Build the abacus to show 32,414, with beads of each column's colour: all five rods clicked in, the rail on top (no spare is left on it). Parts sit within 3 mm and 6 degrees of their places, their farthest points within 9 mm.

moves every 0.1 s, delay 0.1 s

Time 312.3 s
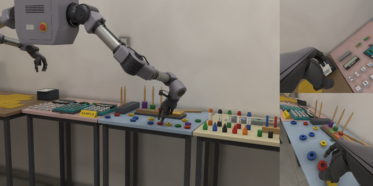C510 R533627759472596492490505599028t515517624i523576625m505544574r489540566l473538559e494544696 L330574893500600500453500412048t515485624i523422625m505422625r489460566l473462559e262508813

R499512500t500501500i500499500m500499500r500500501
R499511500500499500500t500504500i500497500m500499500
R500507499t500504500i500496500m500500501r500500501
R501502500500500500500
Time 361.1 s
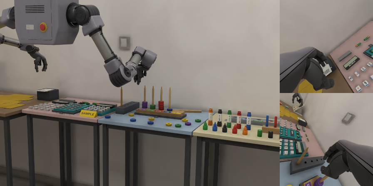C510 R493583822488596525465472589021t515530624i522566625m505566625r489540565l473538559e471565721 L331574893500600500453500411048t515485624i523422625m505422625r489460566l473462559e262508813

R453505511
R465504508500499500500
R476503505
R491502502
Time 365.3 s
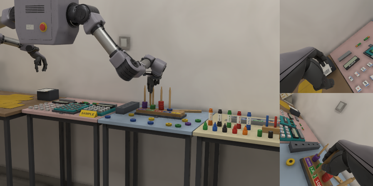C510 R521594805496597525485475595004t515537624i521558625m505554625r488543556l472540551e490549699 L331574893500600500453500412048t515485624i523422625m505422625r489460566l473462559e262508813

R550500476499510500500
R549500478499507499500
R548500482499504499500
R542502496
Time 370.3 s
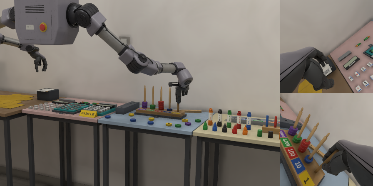C510 R561610807499597525499475597003t515539624i522559626m505554626r488543556l472540551e499545731 L331574893500600500453500412048t515485624i523422625m505422625r489460566l473462559e262508813

Rt502509496
R500497501
hold
hold
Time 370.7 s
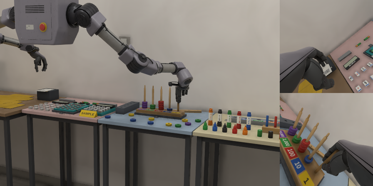C510 R561609807499597525499475597003t515539623i521559626m505554625r488543556l472540551e499545731 L330574893500600500453500412048t515485624i523422625m505422625r489460566l473462559e262508813

hold
R501500500
R501501500t501508498i500496498m500497498
R500501500t500503499i500498499m500499499
Rt500499500i500501500m500501500
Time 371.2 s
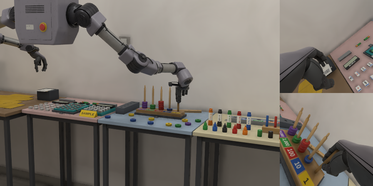C510 R562610807499597525499475597003t515539623i522559626m505554625r488543556l472540551e499545732 L330574893500600500453500412048t515485624i523422625m505422625r489460566l473462559e262508813

hold
R500498501500500501500t500499500m500501500
R500493500t500499500i500501500m500501500
R500485500t500497500i500503500m500503500
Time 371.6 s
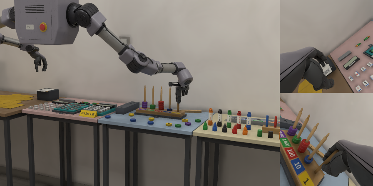C510 R561609808499597525499475597007t515536624i522561626m505556626r488543556l472540551e499545732 L330574893500600500453500412048t515485624i523422625m505422625r489460566l473462559e262508813

R500473499t500492500i501506500m500509499r500499503l500499502
R500463499t500489500i501508499m500515498r500499505l501498505
R500457500t500490501m500511500r500499505l501498506
R500458500t500495501r500499505l500499505
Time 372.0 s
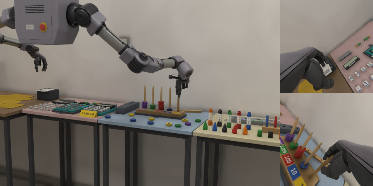C510 R561594807499597525499475597027t515526624i522568625m505569624r488542560l473538555e501543724 L330574893500600500453500412048t515485624i523422625m505422625r489460566l473462559e262508813

R500468500m500500501r500499505l500500504
R500480500r500498504
R500490500
Rr500499501
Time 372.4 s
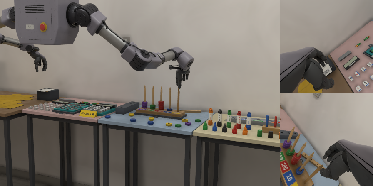C510 R561585808498597525499475597030t514525625i522569625m505569625r489540565l473538559e503541720 L330574893500600500453500411048t515485624i523422625m505422625r489460566l473462559e262508813

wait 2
Rt500499500i500502501
Rt500491501i501510502m500491494
Rt500478501i502523502m500478477
Rt501469499i503527500m500477462
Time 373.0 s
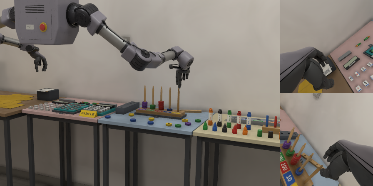C510 R561584807498597525499475597035t514520625i523576627m505564622r489540566l473538559e503541720 L330574893500600500453500412048t515485624i523422625m505422625r489460566l473462559e262508813

Rt501472497i503525497m500486462
Rm500497475
Rm500498489
Rm500499494
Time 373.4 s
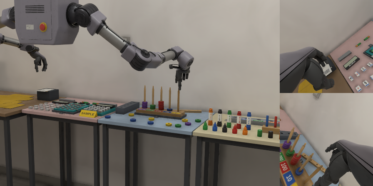C510 R561584807498597525499475597070t515489623i526604625m505545579r489540566l473538559e503541720 L330574893500600500453500411048t515485624i523422625m505422625r489460566l473462559e262508813

Rm500499496
Rm500500497
R499500499t500507501i500494501
R497500494499501501500t500511501i499490501
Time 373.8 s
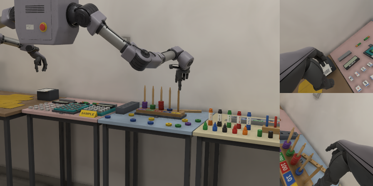C510 R561584807498597525499475597071t515488623i526605624m505544575r489540566l473538559e503541720 L330574893500600500453500411048t515485624i523422625m505422625r489460566l473462559e262508813

R494500487498503503500t500513501i499488501
R489501474497506505500t500512500i499489500
R484502464495509507500t500511500i499490500
R477509461494510509500t500511500i499489500
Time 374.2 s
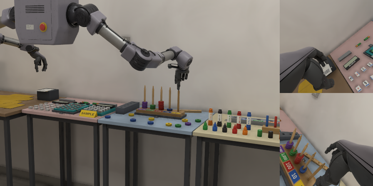C510 R558585800495597522506478597048t515503624i524590625m505543574r489540566l473538559e504537706 L330574893500600500453500412048t515485624i523422625m505422625r489460566l473462559e262508813

R472518466493511510500i499489500
R469530478493511510500t500506500i500494500
R468539491494510509500i500495500
R468544499495509509500i500497500
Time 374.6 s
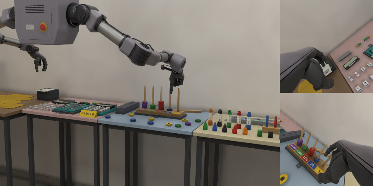C510 R546594788485598514524490597033t515513624i523579625m505543574r489540566l473538559e499536694 L331574892500600500453500412048t515485624i523422625m505422625r489460566l473462559e262508813

R469545501495508508500t500502500
R470545501495508507500t500503500
R470543500495508506500i500496500m500500499
R470541496496506505500t499500500i500499500m500500499
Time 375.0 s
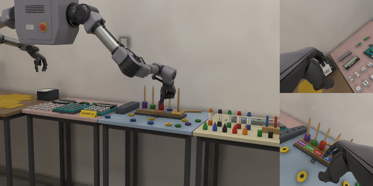C510 R533612788475596510536500593029t516516624i523577625m505543574r489540566l473538559e487551698 L331574893500600500453500411048t515485624i523422625m505422625r489460566l473462559e262508813

R472537492497504503500t500501500i500498500
R479527492i500502500m500500501
R487516494t500501500m500500501
R495506497
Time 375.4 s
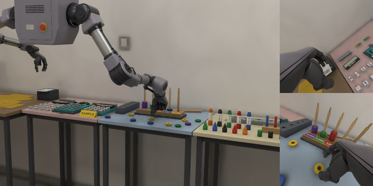C510 R522626785472596508541505591027t515517624i523575625m505543574r489540566l473538559e478557697 L330574892500600500453500411048t515485624i523422625m505422625r489460566l473462559e262508813

hold
hold
hold
hold
R500504500
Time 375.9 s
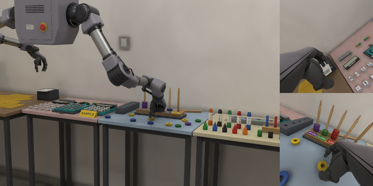C510 R522627784472596508540504591028t515517624i523576625m505543575r489540566l473538559e478557697 L330574893500600500453500411048t515485624i523422625m505422625r489460566l473462559e262508813

R499509500t500504500i500496500m500500499
R499512500500500501500t500501500i500499500m500500499
R500511500t500504500i500496500m500500499
R500506501t500504500i500496500m500500501
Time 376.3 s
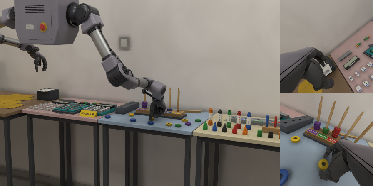C510 R521631784471595508540505591025t515519624i523574625m505544574r489540566l473538559e477558699 L330574893500600500453500411048t515485624i523422625m505422625r489460566l473462559e262508813

Rm500500501
Rt500503500i500496500
Rt500503500i500496500
R500499499t500503500i500495500
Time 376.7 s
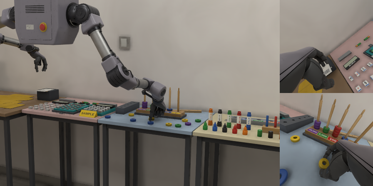C510 R521631785471595508540505591019t515523624i523570626m505544575r489540566l473538559e476559700 L330574893500600500453500412048t515485624i523422625m505422625r489460566l473462559e262508813

R501494499500501500500t500501500i500498500
R502485500500502500500t500508499i499492498m500500498r500500499l500500499
R507473504500504500500t501515497i499486496m500500497r500500497l500500497
R514463508500507500500i499487496m500500497
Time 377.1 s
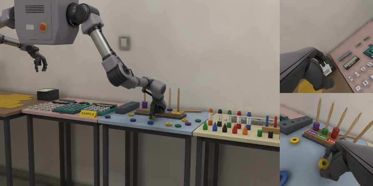C510 R523625785472595509543505590017t514524624i522568625m505544573r489540565l473538558e478556697 L330574893500600500453500412048t515485624i523422625m505422625r489460566l473462559e262508813

R522458512500508500500t502508498i500493498m500500497r500500497
R528456515500509500500t502506499i499495499m500500497r500500497l500500498
R530458517500509500500m500500497l500500498
R530458518500509500500m500500497r500500497l500500498
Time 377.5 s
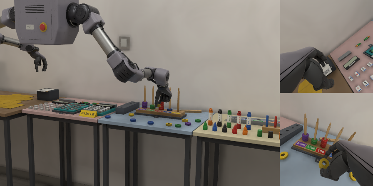C510 R533607791473596512554505584017t515524624i522569626m505544569r489540561l473538555e487551698 L331574893500600500453500412048t515485624i523422625m505422625r489460566l473462559e262508813

R529458517500509500500t501506499m500500497r500501497l500501498
R530457517500509500500i499493498m500500497l500501498
R533461518500508500500t501508499i499491498m500500497l500501498
R535467520500508500500r500501499
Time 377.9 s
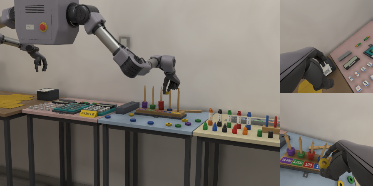C510 R546590798474595515564505576017t515524624i522568625m505544565r488541558l473539553e495547705 L330574892500600500453500412048t515485624i523422625m505422625r489460566l473462559e262508813

R538477522500506499500
R537487522500504499500t502509498i499491498m500501499r500501499l500501499
R529496518r500501499
R519500512t502511497i499490497m500501499r500501499
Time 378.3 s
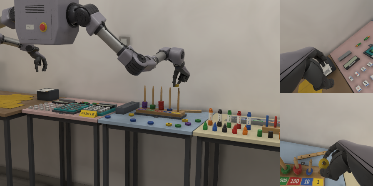C510 R561583807476595517569505572017t515524624i522568626m505544564r488542557l472540551e499546723 L331574893500600500453500411048t515485624i523422625m505422625r489460566l473462559e262509813

R509502505t502513497i499488497
Rt501511498i499489497m500500499
R500501500t501508498i499492498
R499501500500500500500
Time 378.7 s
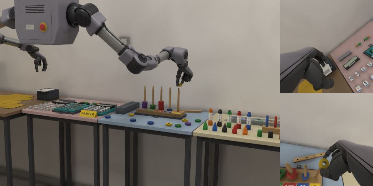C510 R563584808476596517569505572017t514524624i522568626m505545563r488543556l472540551e499546726 L330574893500600500453500411048t515485624i523422625m505422625r489460566l473462559e262508813

hold
R500500500t502508499m500500501
hold
hold
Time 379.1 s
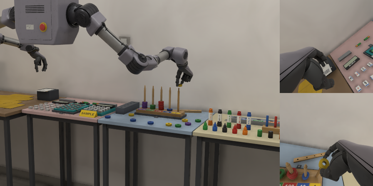C510 R563584808476596517569505572017t515524624i522568626m505545563r488543556l472540551e499546726 L330574893500600500453500411048t515485624i523422625m505422625r489460566l473462559e262508813

R499505500
R498511499
R498519499
R499523500
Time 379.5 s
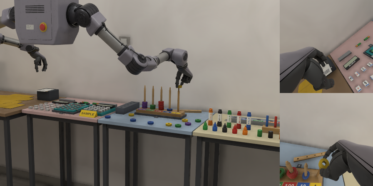C510 R563587808476596517569505572017t515524624i522568626m505545564r488543556l472540551e498546726 L330574893500600500453500412048t515485624i523422625m505422625r489460566l473462559e262508813

R500528500
R500533500
R500543500
R500548500t502510498i499491498
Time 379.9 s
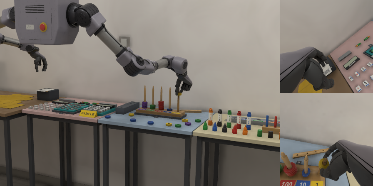C510 R563602808475595517569505572017t515524624i522568626m505545564r488543556l472540551e495550731 L330574893500600500453500411048t515485624i523422625m505422625r489460566l473462559e262508813

R500549500t502511497i499490497m500500499
R500546500t502513497i499488497
R500533500t502515497i499486496
R500520500t501511498i499489497
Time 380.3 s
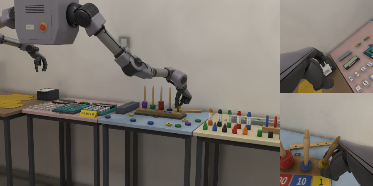C510 R562619808475595517569505572017t515524624i522568625m505545563r488543556l472540551e493550738 L330574893500600500453500411048t515485624i523422625m505422625r489460566l473462559e262508813

R500509500t501504499i500496499
R500503500t500499500i500501500
R500501500
Rt500499500i500501500
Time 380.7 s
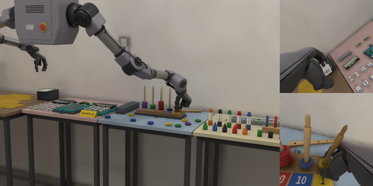C510 R562623808476596517569505572019t515523624i522570626m505545563r488543556l472540551e492550742 L330574893500600500453500411048t515485624i523422625m505422625r489460566l473462559e262508813

Rt500499500i500501500
Rt500497500i500502500
hold
R501499499t500499500m500499503r500499502l500499502
R504496496t500497500i500504500m500499507r500499505l500499504
R508491491t500496500i500504500m500499508r500497507l500499504
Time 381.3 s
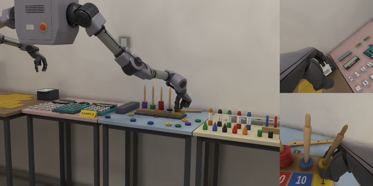C510 R563623808476596517569505572022t515520624i523572626m505544564r488542557l472540552e493550741 L330574893500600500453500411048t515485624i523422625m505422625r489460566l473462559e262508813

R513486481500502500500m500500506r500498506l500499505
R515484471500504500500m500500505r500499505l500499504
R511493459500508500500i500501500l500499503
R505505453500511500500l500499502
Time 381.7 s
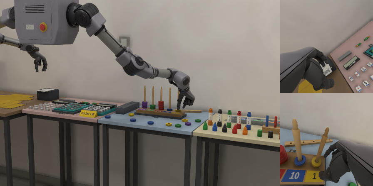C510 R568617799477596518572505569028t515517624i523575626m505543573r489540565l473538558e495550729 L331574893500600500453500412048t515485624i523422625m505422625r489460566l473462559e262508813

R502517453500510500500
R503522459500508500500
R504519472
R503514483
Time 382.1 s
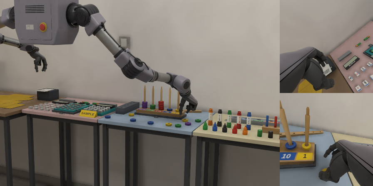C510 R569624780479596520581505559028t515517624i523576626m505543574r489540566l473537559e494550716 L330574893500600500453500412048t515485624i523422625m505422625r489460566l473462559e262508813

R502507493
hold
R501500500500500500500
R500500500
